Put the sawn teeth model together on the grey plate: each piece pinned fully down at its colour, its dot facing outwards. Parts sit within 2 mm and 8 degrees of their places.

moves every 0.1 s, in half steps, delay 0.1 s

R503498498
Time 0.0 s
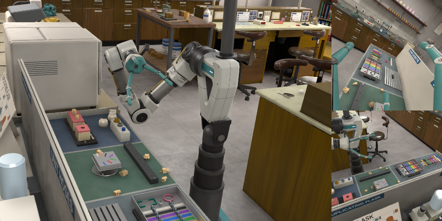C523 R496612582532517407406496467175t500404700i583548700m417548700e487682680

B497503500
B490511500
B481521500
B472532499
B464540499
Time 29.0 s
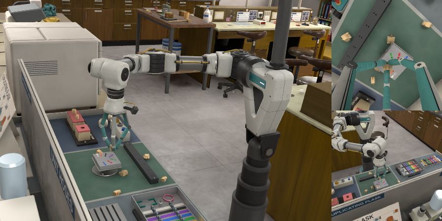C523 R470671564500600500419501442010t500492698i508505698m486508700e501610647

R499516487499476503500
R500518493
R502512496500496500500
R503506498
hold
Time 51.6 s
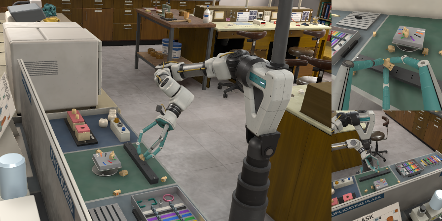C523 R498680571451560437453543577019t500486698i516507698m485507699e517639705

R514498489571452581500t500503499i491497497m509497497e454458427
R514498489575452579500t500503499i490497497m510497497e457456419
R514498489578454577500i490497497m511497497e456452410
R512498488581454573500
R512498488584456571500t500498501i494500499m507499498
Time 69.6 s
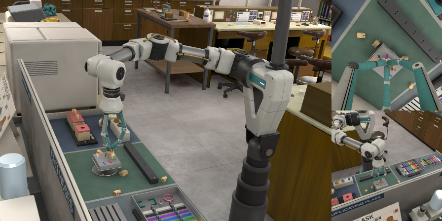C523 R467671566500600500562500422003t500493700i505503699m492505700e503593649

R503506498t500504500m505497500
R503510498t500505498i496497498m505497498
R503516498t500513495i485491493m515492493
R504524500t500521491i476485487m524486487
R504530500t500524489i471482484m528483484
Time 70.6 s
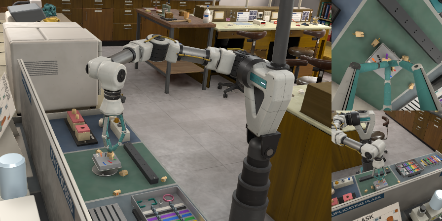C523 R467673566499600499562499422000t500500697i504506700m495505700e502594648

hold
Ri490490495
hold
hold
R504532507
R504534507
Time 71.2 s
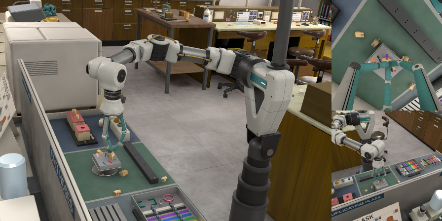C523 R467673566499600498562499422000t500500697i504506700m495506700e502595649

R504538507
R504540507
hold
hold
hold
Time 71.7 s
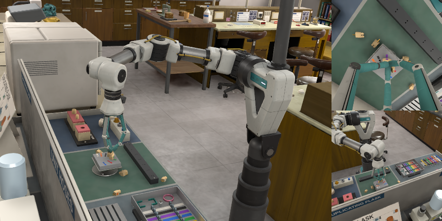C523 R467673567499600498562499422000t500500697i504507700m495506700e502595649

R502532499
R499526494
R499512494
R498498497503502498500t500504500
R494482506502508499500t500499501i496494497m504495498
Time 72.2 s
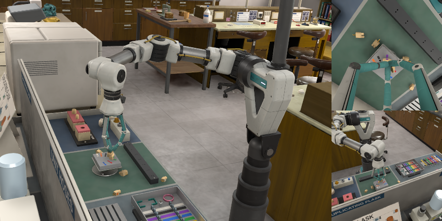C523 R467673567500600499562499422000t500500697i504506700m495506700e502595648

R485472523500520500500t500489501i506500498m495500499
R472470554501540502500t500483501i512504500m488504500
R459478584501560502500i512506500m488506500
R448502605500572500500e496494572
R444526610500576500500m497502500
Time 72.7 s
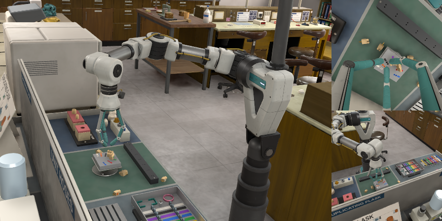C523 R463669573500600500547500412021t500482700i514508699m486508699e502592653

R453554590500564500500
R469574565500548500500
R484574535
R493560516
R500534504
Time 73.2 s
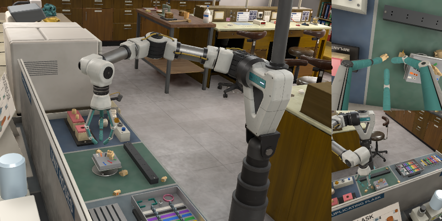C523 R454679590500600500509500400027t500481700i517510699m483510699e501596665

R503518501501502502500
hold
hold
hold
hold
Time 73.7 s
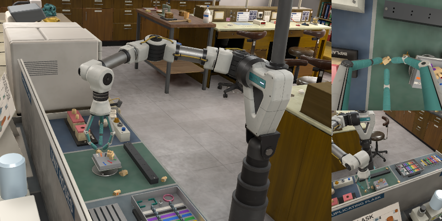C523 R453684590500600500506500400027t500481700i517510699m483510699e501598665

R504496495506500499500
R504496491512500497500
R503500489517500497500
R503504489518498499500
R503514494
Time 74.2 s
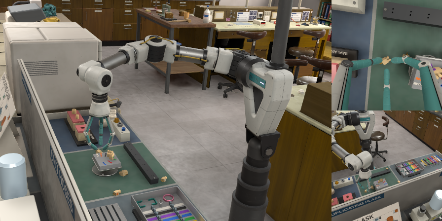C523 R454684590501600506507506400027t500481700i517510699m483510699e501598661

R503520498
R504528502503500501500
R504528502
R504524502
R503516501
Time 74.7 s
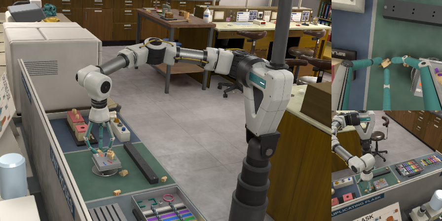C523 R454688590501599510507510401027t500481700i517510699m483510699e501600656

R503508501
hold
R503500498
Rt500506500i496497500m504497500
R503500498t500511500i491494500m509495500
Rt500504499i496498499m504498499
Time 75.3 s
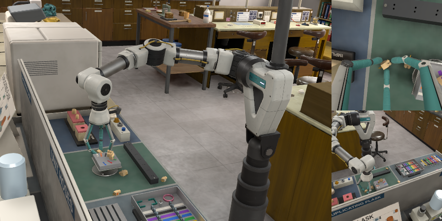C523 R454691590501599510507510401025t500482700i516510699m483509699e501601656

Rt500506497i492495497m509495497
Rt500507496i491495496m510494496
Rt500505498i495497498m506496498
Rm506496498
hold
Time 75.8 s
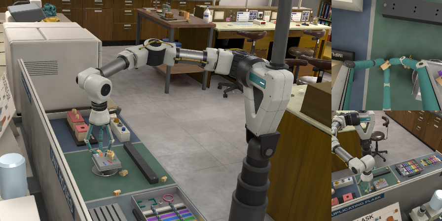C523 R454691590501599510507510401015t500486699i512507699m487508699e501601656

Rt500504499m505496498
hold
R503496501
R503488501
R504476500
R511456496500498500500
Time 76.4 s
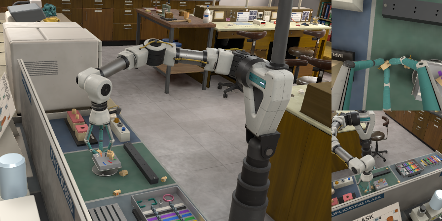C523 R454691590501599510507510401016t500486699i512507698m487508699e501601656

R524440493500494500500
R545440490500484500500
R568450485500476500500i496498499m505495498
R594470479500466500500
R616484473500458500500
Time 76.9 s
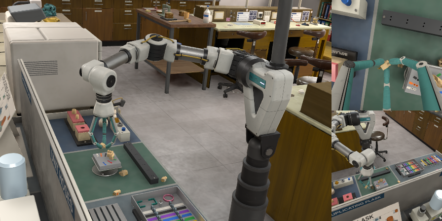C523 R459681589500599510514510401016t500486699i512507698m487507699e501595659

R631492469500454500500
R633496470500452500500
R621496473502458499500
R605500477502462499500
R578506482501472497500e501492490
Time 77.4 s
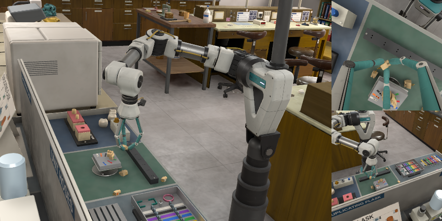C523 R482680584497599510542510410016t500486699i511507699m487507699e502591662

R555516486501482497500e500498493
R531524493499490498500e498510492
R516528495
R506524499500498500500
R504516500t500503499i498498499m504496498
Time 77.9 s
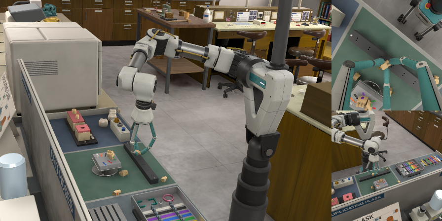C523 R493683581496599510554510416016t500486699i511507699m487507699e502591661

Rt500501500i499499500m501499500
Rt500499500i501500500m499500500
Rt500499500i501501500m499501500
Rt500498500i502501500m498501500
Rt500498500i502502500
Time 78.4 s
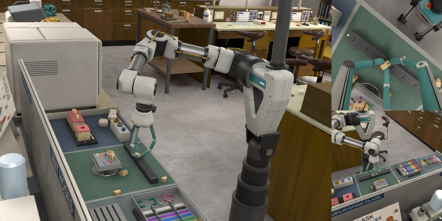C523 R493685581496599510554510417018t500485699i512507699m485508699e502592660

Ri502501500
Rt500498500i502501500m499501500
Rt500498500i502501500
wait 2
Ri501501500
hold
Ri501500501
hold
R503490498499498503500t500499500m499501500
R503478498500494504500
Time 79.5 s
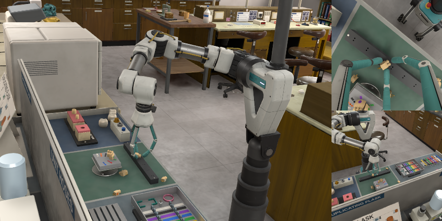C523 R493685581496599510554510417026t500481699i517510700m483509699e502592660

R506466499500484512500
R512460500500474519500
R516466500501462530500
R520478502505450539500
R522490501509442546500
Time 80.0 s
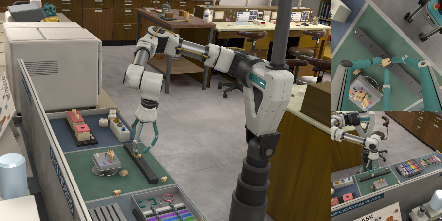C523 R493680581486599508563515424027t500480699i517510700m483510699e503587661

R524498502513436550500
R526500501519436552500
R526502501523436554500
R523504500528440555500e520456423
R522504501531442556500e526460406
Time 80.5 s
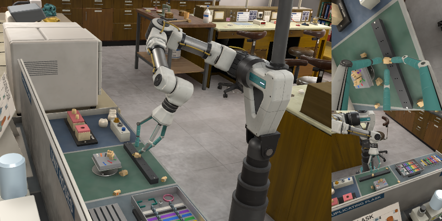C523 R495679581452587504578545457027t500480699i517510700m483510699e506578655

R522504501531450552500
R519504500529458545500
R514502501526468536500
R510502501518478527500
R507500500512486516500
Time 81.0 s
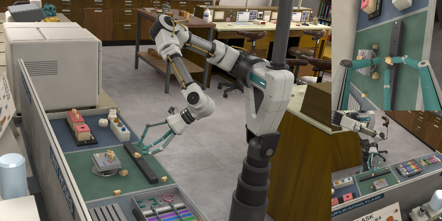C523 R497679581425566498566575495027t500480699i517510700m483510699e511573637

hold
hold
R502498499501500502500
hold
hold
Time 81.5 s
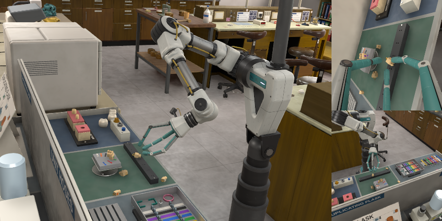C523 R497679582421561496561579503027t500480699i517510700m483510699e512573632

R501500497
R499504498
R492512498500502500500
R487520498
R483524499501504502500
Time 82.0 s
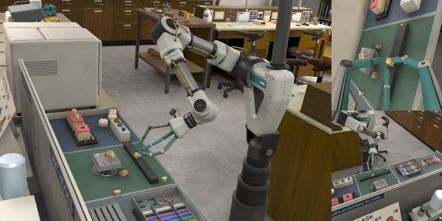C523 R496680581420560497560580502027t500480699i517510700m483510699e512573632

R483526499
R485520498
R489514497
hold
hold
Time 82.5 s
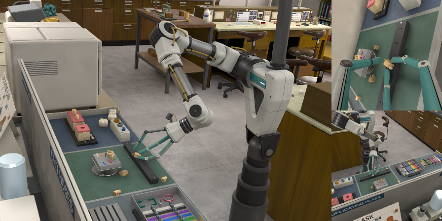C523 R493684581420560498560580502027t500480699i517510700m483510699e511577631

Ri500501500
Rt500502501i497499500m501500501
Rt500507501i495498500m506497501
Rt500511500i495498500m510495500
Rt500506500i495497500m505498500
Rt500502499i497499499m502499499
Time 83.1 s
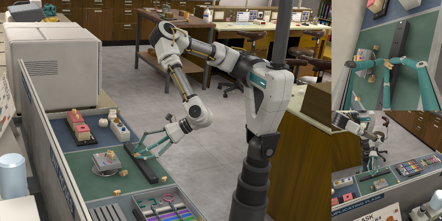C523 R493685581420560498560580502015t500489700i514508700m488506700e510578631

Rt500503498i492496497m506497497
Rt500508497i487494495m512494495
Rt500507497i487494495m513494495
hold
Rt500503499m513495495
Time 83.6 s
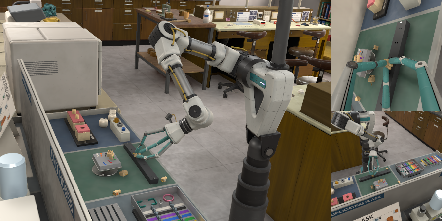C523 R493685581420560498560580502009t500494697i512505699m488504699e510578631

R502500499i487495495m513496495e502494499
Re500500500
hold
Ri487496495m513497496
Rt500502499
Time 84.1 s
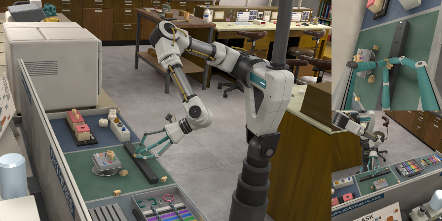C523 R492685581420560498560580502008t500494697i512505699m488504699e511577631

hold
hold
R504488500i487497496m514497496
R504480500
R503470498504496500500
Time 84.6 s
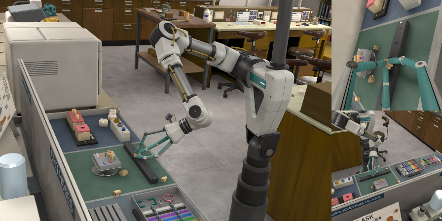C523 R493684581420560498560580502008t500494697i512505699m488504699e511577631

R503470498513488499500i486497495
R505476492528476500500e517460497
R508486490545462501500m514498495
R509492488562444503500t500502500
R511496487576432504500
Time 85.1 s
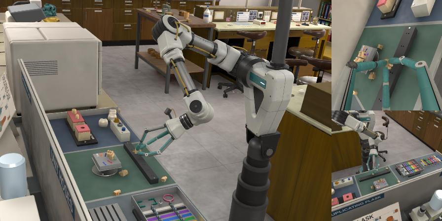C523 R493680580420560497558578523008t500494697i512505699m488504699e513571631

R511496484586422505500e545446462
R512498486592418506500i486497495e552442458
R513498483593414508500e557442455
R513498483594414509500t500501499e550448463
R512496486593414512500e535466477
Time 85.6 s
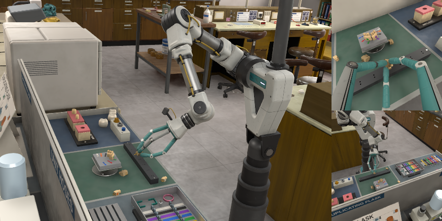C523 R495680577422561490525545586008t500494697i512505699m488505699e522561623

R512498486594412514500e520482491
R511498484593412515500t500501500i486498495e509488499
R511498484594412517500e504492502
R513498483593412519500e502490503
R513498483591412520500e505490501
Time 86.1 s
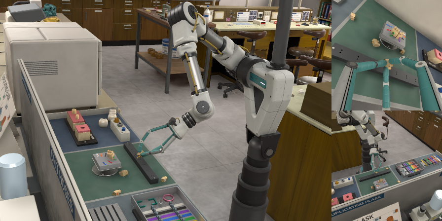C523 R497680574424562483466483593008t500494697i512505699m488505699e527556620

R511498484590410523500e505492501
R511496484589410524500m515498495e503494505
R512498486588412527500e504494500
R511498484584416527500e509494495
R512498486575424525500e504496500
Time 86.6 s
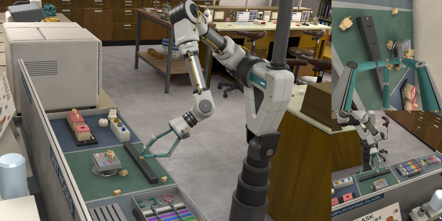C523 R499680570426563476433433532008t500494697i512505699m488505699e528554620

R511498487564436522500e503496501
R507496491547452516500t500500501e504496502
R506498494532468511500e496504505
R504502495518482508500e483512510
R503508498t500500499e475522513
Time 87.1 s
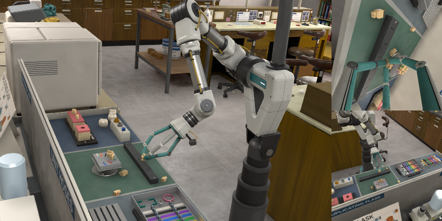C523 R501680568428563472440423480009t500493698i512505699m488505699e530553619

Re478520511
Rm515499495
hold
hold
R503498498500498500500m515498495
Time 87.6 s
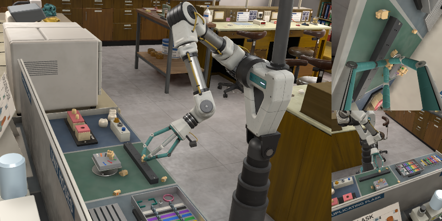C523 R501681568428563472441422477009t500493697i512505699m489505699e527556621

R503498501501498497500
R504498502501496495500
R504498502503496494500t500500501
R504500502503496494500
R504500500504498495500
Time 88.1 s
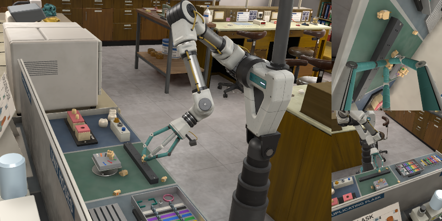C523 R501681568430565471440424475009t500493698i512505699m489505699e526555623

R504500500502498496500
R504502500
R504504500
R502508499i485498496
R502508499
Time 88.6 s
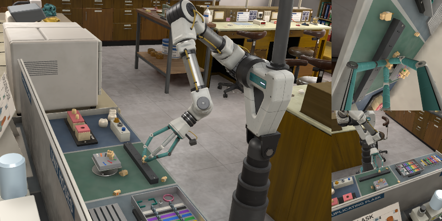C523 R501682569432567471438426473009t500493698i512505699m489505699e526555624

hold
Ri485498495
hold
hold
R502500499502500496500
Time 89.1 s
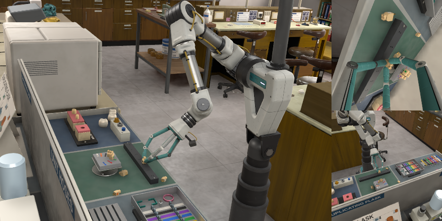C523 R501683569432567471438426473009t500493698i512506699m489505699e525556623

R501500497505498492500
R497500499508494486500
R496500498512492481500
R496500498512492481500e494482541
R498498497509492483500i489499496m511499496e488492542
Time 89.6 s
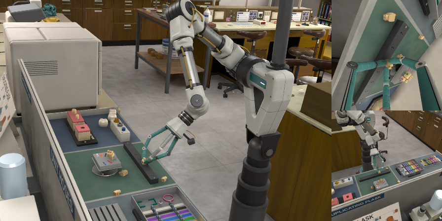C523 R501684569437572472435431469009t500493698i512506699m489505699e525554627

R498496497508496486500i496499499m504500499e482502543
R499496498508498486500t500499500i501500500m499500500e478506545
R499494498511500479500t500498500i501501500m499501500e473512556
R495492496515500470500t500497500i501501500m499501500e460522575
R491488493519500458500t500497500i502502500m498502500e446546593
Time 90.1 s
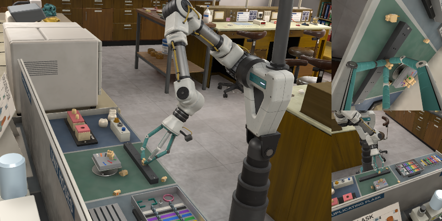C523 R501684569447582477427443463013t500492698i514506700m487506699e522553635

R490488492522500450500t500492500i504503500m496503500e433576598
R490488492521498448500t500492501i504503500m496504500
R491490493520498451500t500493501i502502500m498502500
R497490495515498463500t500496501i500501500m499501500
R500492496510500473500t500499501i499500500
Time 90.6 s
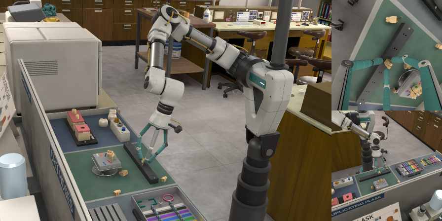C523 R500684569476597490414474457026t500482699i518510700m483509699e512565650

R501484495504506484500t500504499i494497498m506497498
R501478497499516491500t500501500i498499500m502500500
R502468499496536493500
R499466498494556494500m498501501
R499474498492582491500e510480497
